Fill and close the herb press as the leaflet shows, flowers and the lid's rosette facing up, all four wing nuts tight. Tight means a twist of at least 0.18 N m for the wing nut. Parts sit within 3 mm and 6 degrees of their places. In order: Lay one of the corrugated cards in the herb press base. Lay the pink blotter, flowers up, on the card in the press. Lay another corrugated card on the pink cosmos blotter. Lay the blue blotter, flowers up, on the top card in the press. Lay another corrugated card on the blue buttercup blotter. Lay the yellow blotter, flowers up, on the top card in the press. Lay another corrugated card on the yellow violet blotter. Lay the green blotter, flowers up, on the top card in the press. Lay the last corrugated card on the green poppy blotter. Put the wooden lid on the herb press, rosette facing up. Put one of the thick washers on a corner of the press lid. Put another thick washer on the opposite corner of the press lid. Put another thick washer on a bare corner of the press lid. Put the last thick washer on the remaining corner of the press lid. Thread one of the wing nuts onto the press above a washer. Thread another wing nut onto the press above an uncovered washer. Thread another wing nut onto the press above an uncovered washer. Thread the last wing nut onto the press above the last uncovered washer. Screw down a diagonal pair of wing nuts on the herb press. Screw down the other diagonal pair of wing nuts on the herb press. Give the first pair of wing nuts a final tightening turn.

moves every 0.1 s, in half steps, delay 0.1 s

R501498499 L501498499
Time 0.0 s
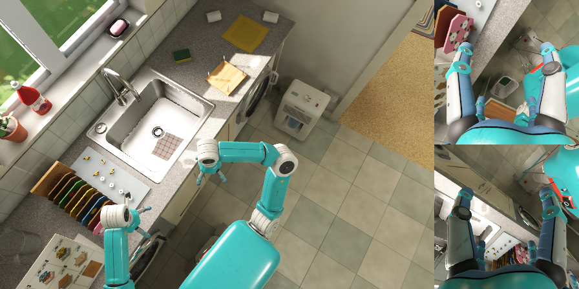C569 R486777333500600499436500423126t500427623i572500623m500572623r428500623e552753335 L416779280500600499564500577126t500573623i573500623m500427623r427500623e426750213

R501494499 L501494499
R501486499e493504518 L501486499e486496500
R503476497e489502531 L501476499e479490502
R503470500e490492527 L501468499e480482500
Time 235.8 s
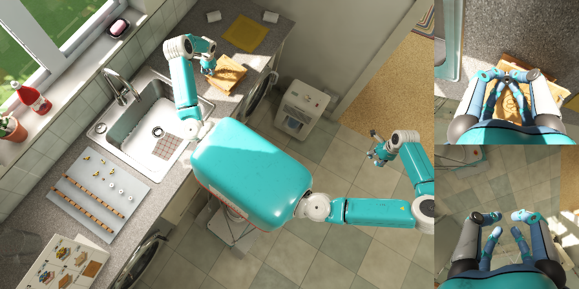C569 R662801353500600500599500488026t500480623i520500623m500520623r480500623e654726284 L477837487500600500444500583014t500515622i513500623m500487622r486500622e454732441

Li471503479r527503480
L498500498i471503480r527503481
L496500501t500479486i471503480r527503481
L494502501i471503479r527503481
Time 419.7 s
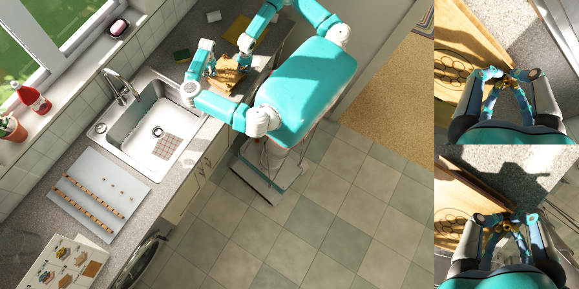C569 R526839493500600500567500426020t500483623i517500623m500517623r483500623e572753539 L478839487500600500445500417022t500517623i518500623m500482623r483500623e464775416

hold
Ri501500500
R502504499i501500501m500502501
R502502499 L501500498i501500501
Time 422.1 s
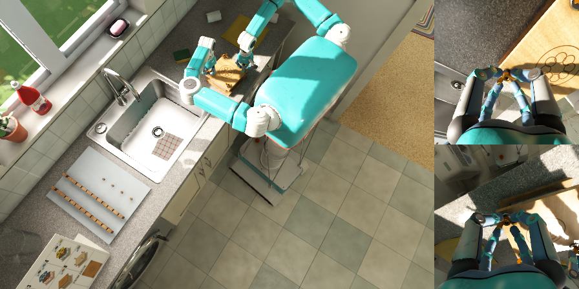C569 R526835493500600500404500529022t500482623i518500623m500517623r482500623e572747537 L478835487500600500577500564023t500518623i518500623m500482623r482500624e464769417

R504498499498588501500i500500501e499490496 L501496498500618500500t500499500
R502498499500588500500i500500501 L502496499500618500500
R501496498501588502500i500500501 L501496498502618499500
R501496498500588506500i500500499 L501496498503618497500
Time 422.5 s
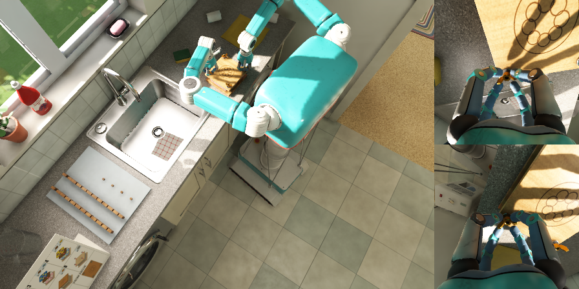C569 R526835493501600500443500582022t500482623i518500624m500517623r482500623e572745536 L478835487500600500598500481023t500518623i518500623m500482623r482500624e464769417

R501498498498590507500 L502498499503618497500
R501498498497590503500e502492499 L502498499501618498500
R502498499498588501500 L502496499501618502500
R501496498498582499500 L502496499501610504500
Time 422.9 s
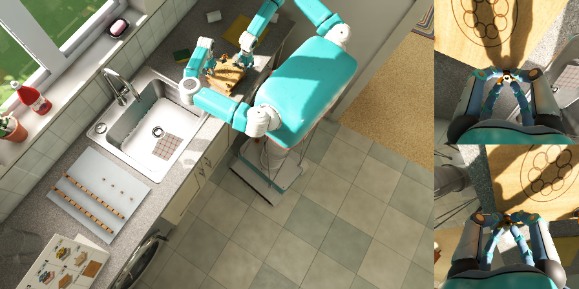C569 R526835493498600500506500600022t500482623i518500623m500517623r482500623e572744537 L478835487503600500548499412022t500518623i518500623m500482623r482500624e464769416

R501496498499554498500i499500500 L501498498501570504500
L501498498501526502500m500501500
Lt500499500
L502496499
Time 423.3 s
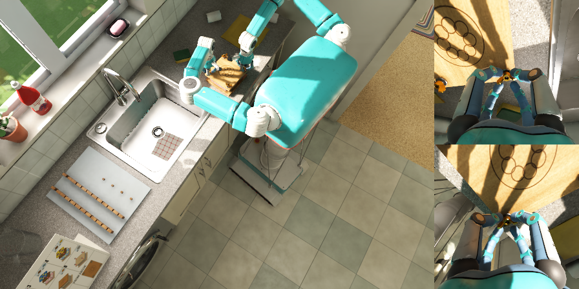C569 R526835493499600500544500590022t500482623i518500623m500517623r482500623e572744536 L478835487501600500497500400022t500518623i518500623m500482623r482500624e464768417

R502494499 L502494499
R502480499 L502478499
R502466499500494500500 L504464499500492500500
R502472499501454502500i498500500r500500499 L504472499501454498500
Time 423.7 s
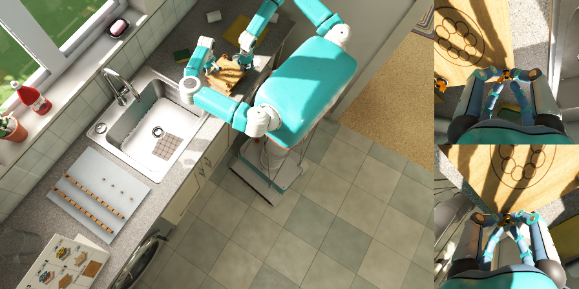C569 R526834493499600500544500590022t500482623i518500623m500517623r482500623e572743536 L478834487501600500497500400022t500518624i518500623m500482623r482500624e464767417

R501488498501410502500i499500500e506500507 L501490498501412496500
R499498498502392499500r499500500e501506504 L499498498499392498500m500499500
R499498498501388498500i501500500 L499498498498386501500t500501500
R502498499503388497500 L502498499499386502500
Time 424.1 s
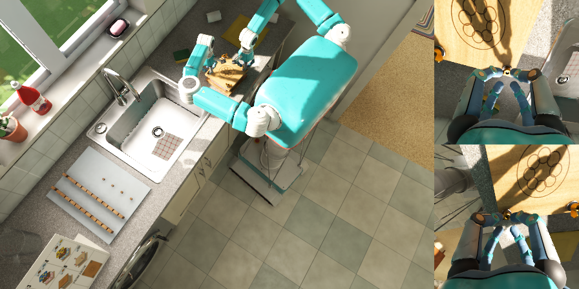C569 R526830493498600500490500600022t500482623i517500623m500517623r483500622e574742537 L478830487503600501549500413021t500517623i518500623m500483623r482500624e463766416

R502498499503388497500 L502496499499388502500
R502498499501388498500e498508501 L501496498498388501500
R502498499500386500500 L501498498499386498500
R502496499500386500500 L502498499502388499500
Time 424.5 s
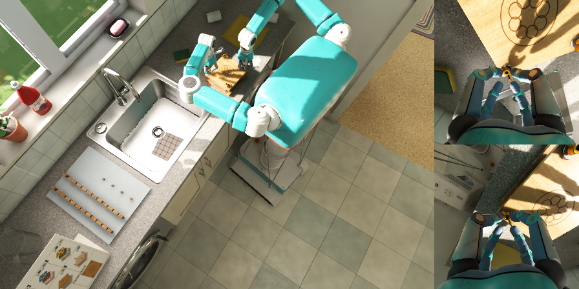C569 R526830493500600500419500559022t500482623i518500623m500517623r482500623e574745538 L478830487500600500598500480023t500518623i518500623m500482623r482500624e463766417

R501498498502386499500e501510504 L502498499500386500500
R499498498502388499500 L501496498499388498500
R501498498500388500500e501506502 L501496498501388498500
R502496499500388500500 L502498499500388500500
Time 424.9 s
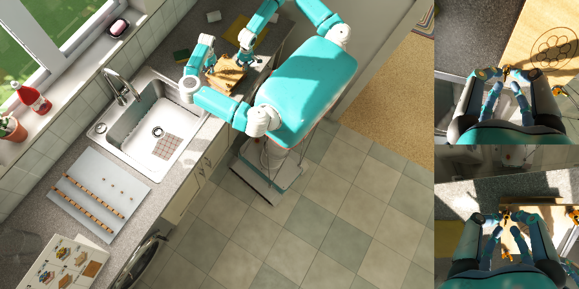C569 R526830493500600500402500478022t500482623i518500623m500517623r482500623e574747539 L478830487500600500580500560023t500518623i518500623m500482623r482500624e463766417

R502496499500386500500 L502498499500386500500
R502498499500386500500e501508502 L502496499500386500500
R502498499500386500500 L501496498501386498500
R501496498502388501500 L501496498501388498500
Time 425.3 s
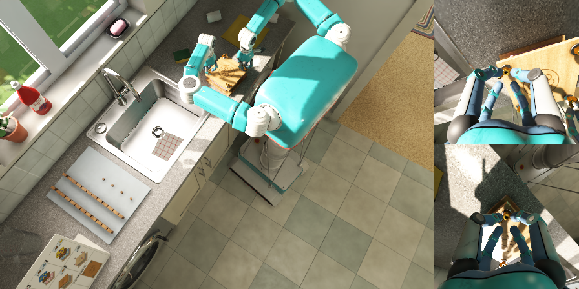C569 R526830493500600499452500412022t500482623i518500623m500517623r482500623e574748540 L478830487500600500509500600023t500518623i518500623m500482623r482500624e463766417

R501498498502388501500e501506502 L502498499500386500500
R502498499500386500500 L502498499500386500500
R502498499500386500500e500502500 L502496499500388500500
R501496498500388500500 L501496498499388498500
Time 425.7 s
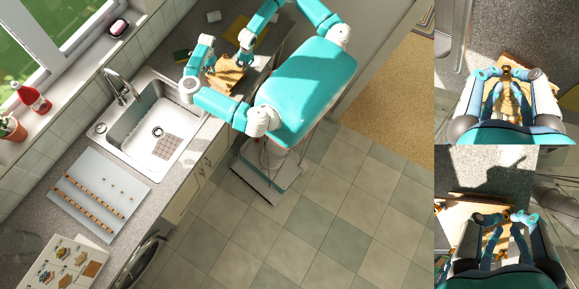C569 R526830493500600500533500406022t500482623i518500623m500517623r482500623e575750540 L479830487500600501431500573023t500518623i518500623m500482623r482500624e463767416

R501496498502388499500 L501496498499388498500
R502498499502386499500 L501498498499386498500
R502500499500394500500e503504503 L502500499500394500500
R502504499500434500500 L502506499500434500500e501500502
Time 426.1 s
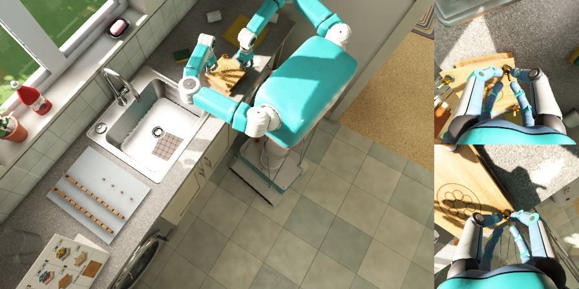C569 R526830493501600500593499462022t500482623i518500623m500517623r482500623e575751540 L479830487501600500400501497023t500518623i518500623m500482623r482500624e463767416

R501510498501476502500 L502512499500476500500
R501518498 L499516498
R502520499500508500500 L502518499500508500500
R502512499500548500500 L502512499500548500500
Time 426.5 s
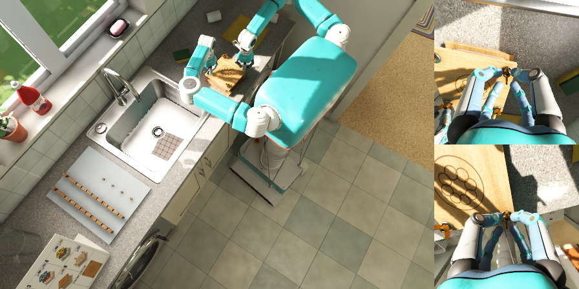C569 R526832493500600500600500491022t500482623i518500623m500517623r482500623e575753540 L479833487500600500405500467023t500518623i518500623m500482623r482500624e464768417

R501504498500590500500 L502504499501590502500
R501498498500608500500e498498499 L501498498501610502500
R501496498500612500500 L501496498501612502500
R502498499500614500500e497494497 L501498498500612500500
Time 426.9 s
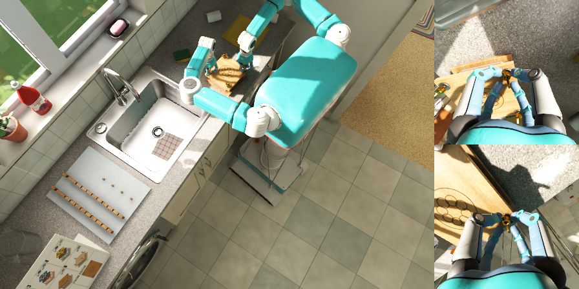C569 R526835493500600500586500449022t500482623i518500623m500518623r482500623e574754540 L478835487500600500401500512023t500518623i518500624m500482623r482500624e464769417

R502498499498614501500t500501500 L502498499500612500500i499500499
R502496499498614501500 L502496499501614502500r501500499
R502498499500612500500 L502496499501612502500
R502498499500612500500m500500499e497496497 L502496499501614502500
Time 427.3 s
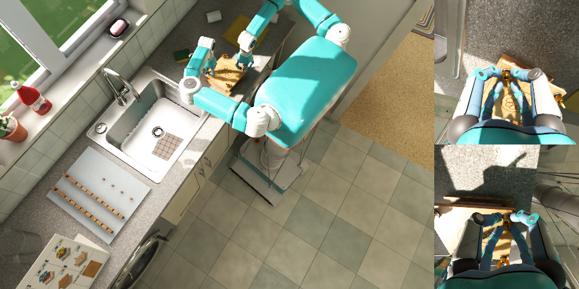C569 R526835493500600499508499400022t500482623i518500623m500518624r482500623e574754540 L479835487501600500452500587023t500518623i518500623m500482623r482500624e464768417

R501498498500612500500 L502496499501614502500
R501498498500614500500 L502496499501614502500
R502498499500614500500e500498500 L502496499501614502500
R502496499498614501500 L502496499500614500500i498500500
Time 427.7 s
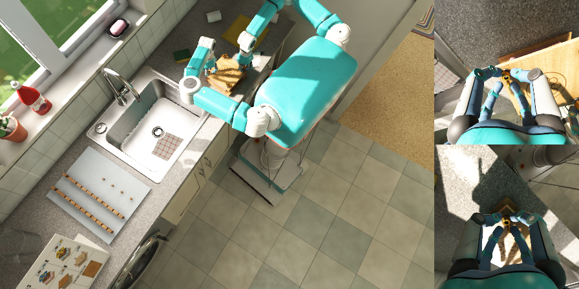C569 R526835493500600500431500427022t500482623i518500623m500518623r482500623e574753540 L479835487500600500533500594023t500518623i518500623m500482623r482500623e464768417

R501496498498614501500 L502496499500614500500
R501498498500614500500e497494497 L502496499501614502500
R501498498500614500500m500499500 L502496499501614502500
R501496498500612500500 L501496498501612502500i499500499
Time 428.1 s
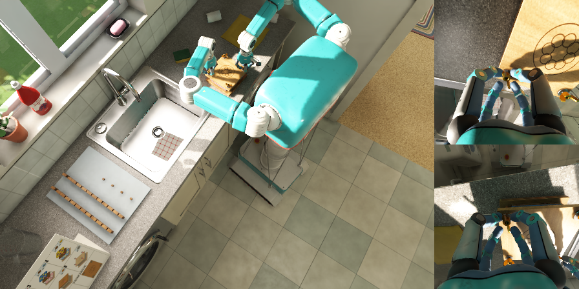C569 R526835493500600500400500504022t500482623i518500623m500518623r482500623e574752540 L478835487500600501593499537023t500518623i517500623m500482623r482500623e464768417

R502496499498614501500 L501498498501612502500
R502498499499612502500e502494501 L501498498500612500500
R502498499499614502500 L501496498500614500500
R501496498499614502500 L501496498501614498500
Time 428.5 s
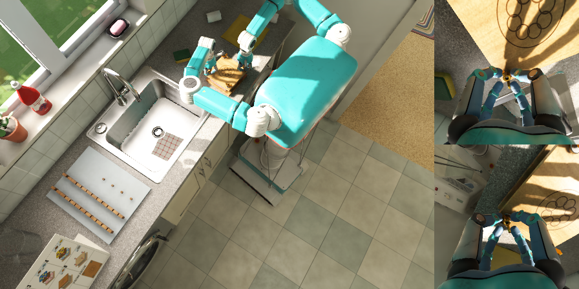C569 R526835493500600499436500577022t500482623i518500623m500518623r482500623e574752540 L478835487501600501590500456023t500518623i517500623m500482623r482500623e464767417

R501498498497614503500e502496501 L502498499501614498500
R502498499499614502500 L502498499502614501500
R502496499498606499500m500499500 L502496499503606503500
R501496498499566498500 L502496499501566502500
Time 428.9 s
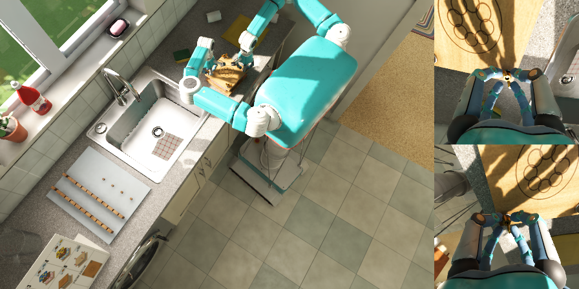C569 R526835493498600499516501599022t500482623i518500623m500518623r482500623e574751540 L479835487503600501526500403023t500518623i517500623m500482623r482500623e464768417

R502498499 L502496499501524502500r500500501
hold
Li501500500
R501494498m500499500 L502494499r501500500
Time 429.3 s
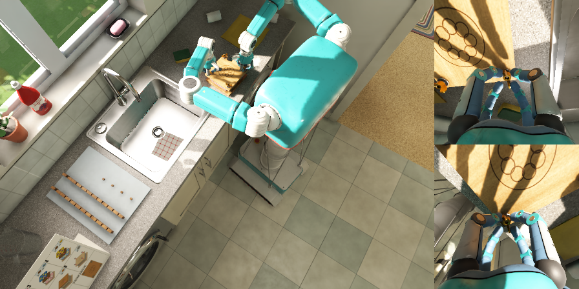C569 R526835493499600500544501590022t500482623i518500623m500518623r482500623e574751540 L479835487502600501496501400023t500518623i517500623m500482623r482500624e464767417

R501480498 L500480500r501500499
R503466497500494500500 L500468500500492500500
R504472499501454502500m500498499 L501474498498454499500
R502488499501410504500m500499499e505494503 L503488497497410497500
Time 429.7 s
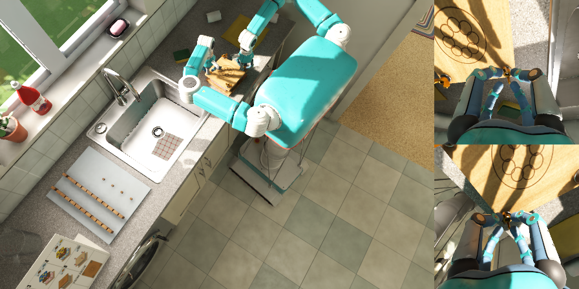C569 R526832493499600500542501591022t500482623i518500623m500518624r482500623e575749540 L478832487502600501498501400023t500518623i518500623m500482623r482500623e463765417

R500498500502392499500m500501500e500498500 L502496499498392499500
R500498500503388497500m500501500 L500498500498386501500
R501498498503388497500 L501498498499386502500
R501496498501386498500 L502496499499386502500
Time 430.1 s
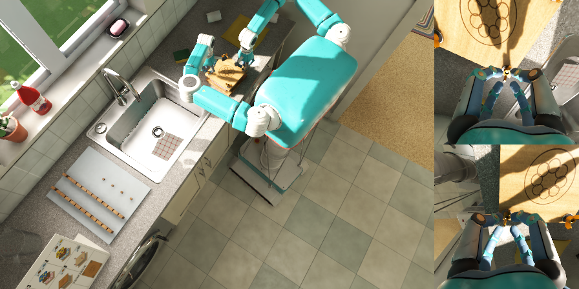C569 R526831493499600499470500596021t500482623i518500623m500517623r482500623e575749540 L478831487502600500566499425023t500518623i518500623m500482623r483500623e464765417

R502496499502386499500e500502500 L502496499501388502500
R502498499502386499500 L501498498500386500500
R502498499502386499500 L501498498500386500500
R501498498500386500500 L501498498500386500500
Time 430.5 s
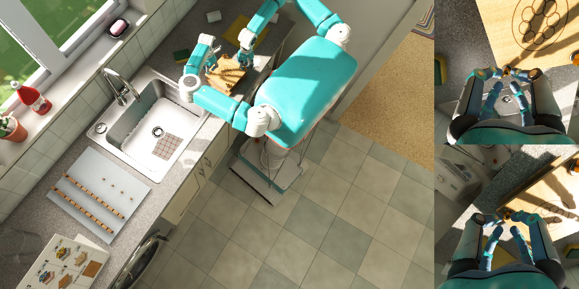C569 R526830493500600500409500541022t500482623i518500623m500518623r482500623e575750540 L478831487500600500600500500023t500518623i518500623m500482623r483500623e464765417

R502498499500388500500e500502500 L502496499500388500500
R502496499502388499500 L502496499500388500500
R499496498502386499500 L501496498502386499500
R501498498500386500500 L501498498502386499500
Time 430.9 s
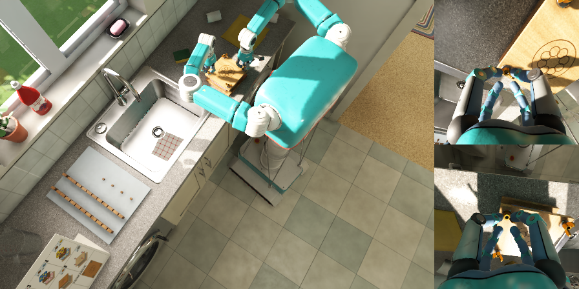C569 R526830493500600500409500459022t500482623i518500623m500518623r482500623e575751540 L478831487500600499566500575023t500518623i518500623m500482623r483500623e464765417

R502498499500386500500e503502503 L502498499500386500500
R502498499500386500500 L502498499500386500500
R501496498502388501500 L502496499500388500500
R501498498502388501500 L501498498501388498500e500494500
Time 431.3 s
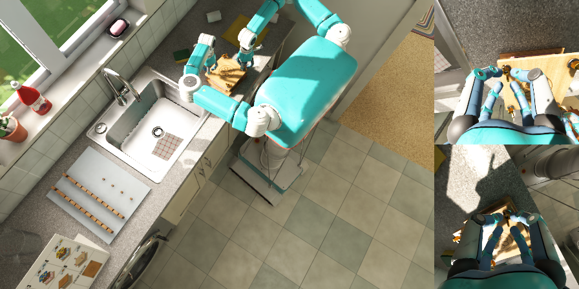C569 R526831493500600499471500404022t500482623i518500623m500518623r482500623e575752541 L479831487500600500488500599023t500518623i518500623m500482623r483500623e464765417

R502498499500388500500 L501496498502388499500
R502498499500388500500 L501498498500388500500
R502498499502386499500 L502500499499386498500
R499496498502386499500 L502496499500386500500
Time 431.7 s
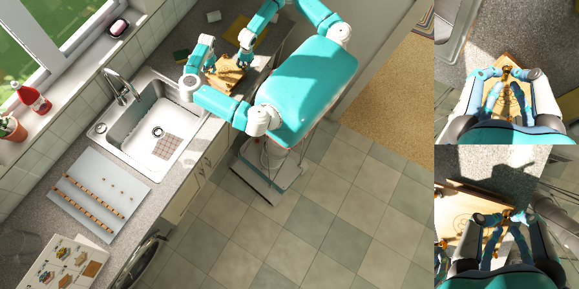C569 R526831493500600499552500414022t500482623i518500623m500518623r482500623e575753541 L478831487500600500418500557023t500518623i518500623m500482623r483500623e464764417

R501496498500386500500e499500498 L502496499500386500500
R503498497500394500500 L502498499500394500500e500498500
R502504499500432500500 L501504498500432500500
R500510500 L502508499
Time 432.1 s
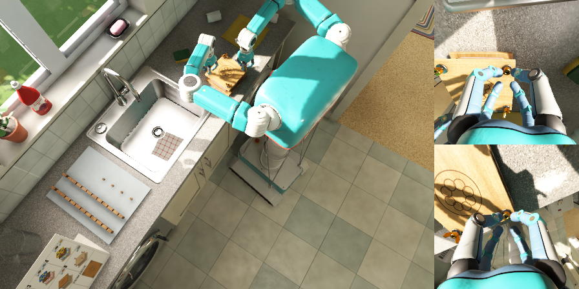C569 R526831493500600500598500481022t500482623i518500623m500518623r482500623e575753541 L479831487500600500402500478023t500518623i518500623m500482623r483500623e464764417

R502520499 L501520498
R502520499501508502500 L499522498500508500500
R501512498501546502500 L502512499500546500500
R501502498500588500500 L502502499500588500500
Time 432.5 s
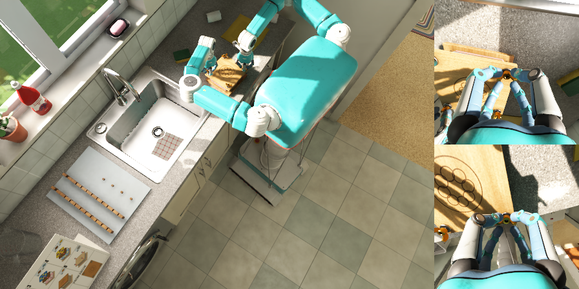C569 R526835493500600500599500489022t500482623i518500623m500518623r482500623e575756541 L478835487500600500405500470023t500518623i518500623m500482623r483500623e464766417

R501498498500610500500e500498500 L502498499500610500500
R501498498500614500500 L501496498500614500500
R502498499498612501500i499500500 L502496499501612502500t500499500
R502498499498614501500e500498500 L502496499501614502500
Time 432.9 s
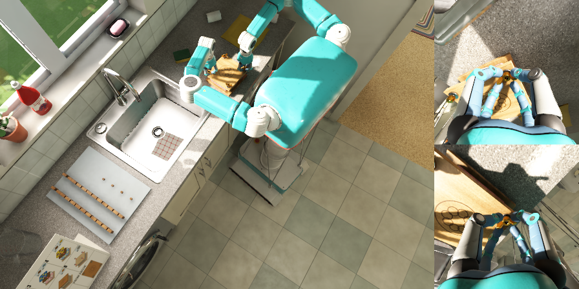C569 R526835493500600500566500425022t500482623i518500623m500518623r482500623e575756541 L478836487501600500409501542023t500518623i518500623m500482623r483500623e464767417

R501496498500614500500 L504496499500614500500m500501500
R501496498500612500500r501500500 L501498498500612500500
R501498498498614501500 L502498499500614500500t500499499
R502498499498614501500 L502496499501614502500
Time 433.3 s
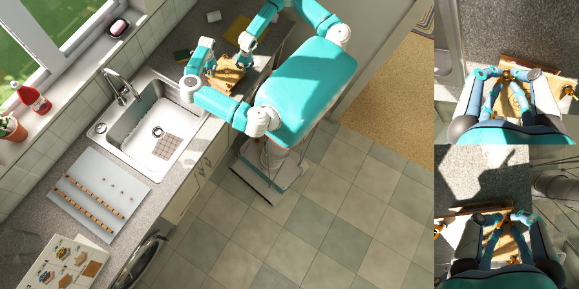C569 R526835493500600500488500401022t500482623i518500624m500518623r482500623e575756541 L478835487500600500471500596023t500518624i518500623m500482623r483500623e464766418

R502498499500614500500i499500499e500496500 L501496498501614502500
R502496499500614500500 L501496498500614500500
R501496498500612500500 L502496499500612500500
R502498499498614501500 L502498499500614500500m500501499
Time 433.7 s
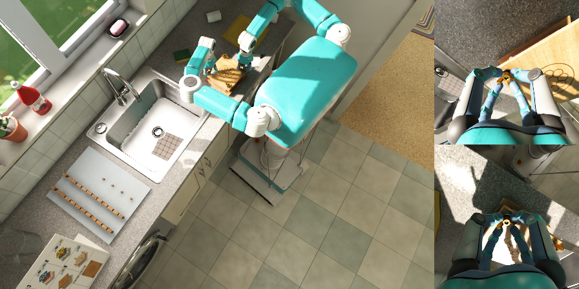C569 R526835493500600500417500444022t500482623i518500623m500518623r482500623e575757541 L478835487500600500552500585023t500518623i518500623m500482623r483500623e464766417

R502498499498614501500r502500500e500502500 L502498499501614502500m500502499
R502496499500612500500 L502496499501612502500
R501496498500612500500 L502496499500612500500
R501498498498614501500e500500500 L502496499500614500500
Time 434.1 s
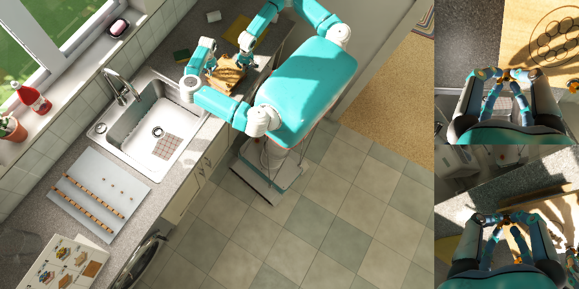C569 R526835493500600500403500525022t500482623i518500623m500518623r482500624e575757541 L478835487500600500599500517023t500518623i518500623m500482623r483500623e464766417

R502498499499614502500 L502496499500614500500
R504498499499614502500r502500499 L502496499502614499500
R504498499497614503500 L502496499501614498500
R502496499497614503500i499500500r501500499e505502505 L501498498501614498500
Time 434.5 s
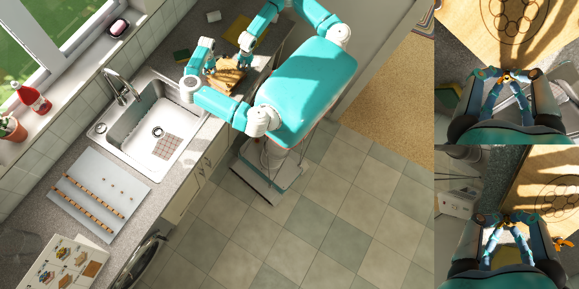C569 R526835493499600500454500589022t500482623i518500623m500518623r482500624e575758541 L478835487501600500578499438022t500518623i518500623m500482623r483500623e464767417

R501496498498614501500 L502498499502614499500
R501498498498606499500 L502496499502606501500
R502498499498566501500i499500500 L502496499501566504500t500500501
Re500494500 L502496499501526502500
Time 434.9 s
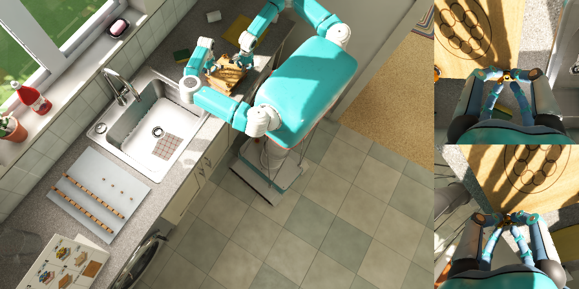C569 R526835493499600499534501594022t500482623i518500623m500518623r483500623e576759542 L478835487503600500508500400022t500518623i518500623m500482623r483500623e464767417

Lm500501500
L501498498
Lt500499499
hold
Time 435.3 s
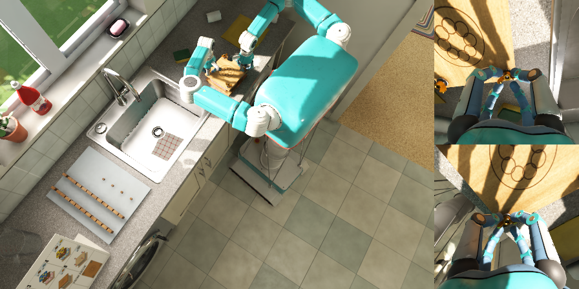C569 R526835493498600499544501590022t500482623i518500623m500518623r483500623e576758542 L478835487502600500496500400022t500518624i518500623m500483623r483500623e464766417

R501488498r499500500 L501488498
R501470498 L501470498
R502466499502476499500 L502466499500476500500
R502482499502432499500 L503482497499430498500
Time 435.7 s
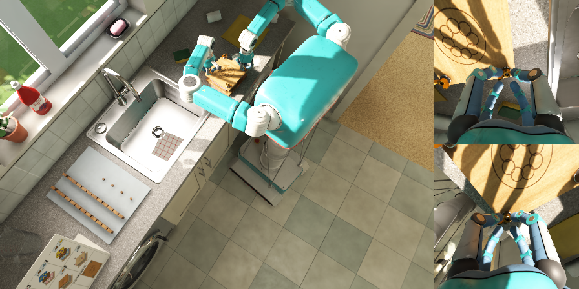C569 R526832493498600500542501591022t500482623i518500623m500518623r482500623e576756542 L478832487502600500499500400022t500518623i518500623m500483623r483500623e464765417

R499494498502400499500 L501494498499398498500m500499500
R499498498504388499500 L500498500498388501500
R501498498503386497500 L500496500499388502500
R502498499501388498500e497498497 L501496498499388502500
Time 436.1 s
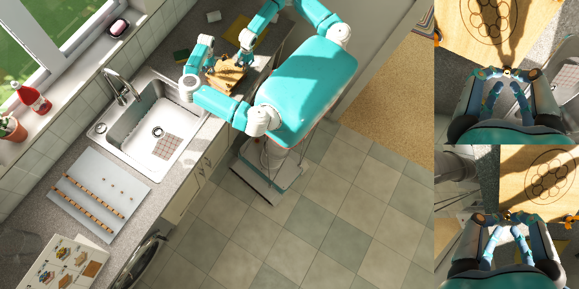C569 R526831493499600500470500595022t500482623i517500623m500518623r482500623e576756542 L478831487502600500566499425022t500518623i518500623m500482623r483500623e464764417

R502498499501386498500 L501496498501386502500
R502496499501388498500 L501498498500386500500e501496502
R501496498499388498500 L502496499500386500500
R501498498500386500500 L502498499500386500500
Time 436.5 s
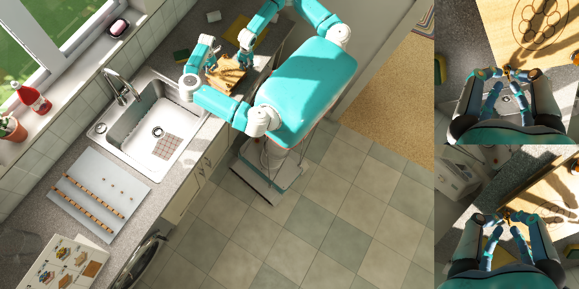C569 R526831493501600500409501541022t500482623i517500623m500518623r482500623e576756541 L478831487500600500600500501022t500518623i518500623m500482623r483500623e464763417

R502498499500386500500e500498500 L502498499502388499500
R502496499502386499500 L501498498502386499500
R499496498502388499500 L501498498501388498500
R501498498500386500500 L501498498499388498500
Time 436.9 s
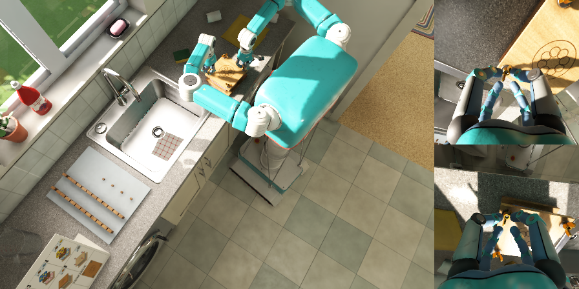C569 R526831493501600501409501459022t500482623i517500623m500518623r482500623e575755541 L478831487500600500566500575022t500518623i518500623m500482623r483500623e464763417

R502498499500386500500e500500500 L502496499500386500500
R502498499500388500500 L502496499500386500500
R501498498500388500500 L502496499502388499500
R501498498500388500500 L501498498502388499500
